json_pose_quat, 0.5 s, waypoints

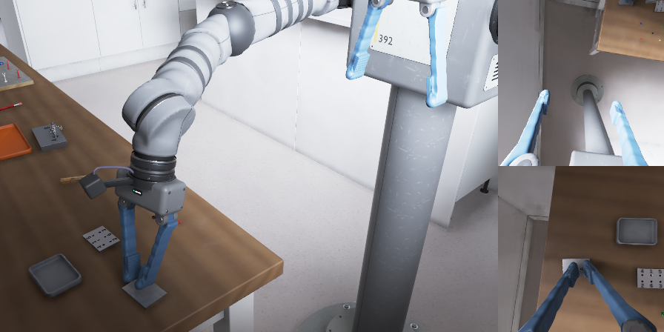R 741 23 28, 29 9 -95, 29 -96 0, 10. L 380 168 293, 0 0 -100, 0 -100 0, 124. Camera 931 535 519, -53 -68 -50, -79 62 0
{"right": {"position": [0.741, 0.023, 0.028], "rotation": [0.024, -0.977, -0.145, -0.154], "gripper": 0.010}, "left": {"position": [0.380, 0.168, 0.293], "rotation": [0.001, 1.000, 0.001, 0.000], "gripper": 0.124}}

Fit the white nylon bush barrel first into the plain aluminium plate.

{"right": {"position": [0.732, 0.018, 0.034], "rotation": [0.024, -0.977, -0.145, -0.155], "gripper": 0.022}}
